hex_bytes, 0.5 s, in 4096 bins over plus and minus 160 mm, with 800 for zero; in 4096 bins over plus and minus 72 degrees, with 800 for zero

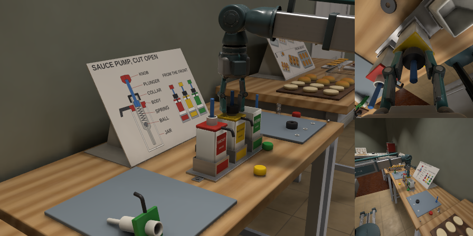R 144 272 988, 0 100 0, 98 0 22, 37. Base. Camera 425, 0 29 96, 100 1 0

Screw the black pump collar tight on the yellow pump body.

7FD800805800806E83B81800800800
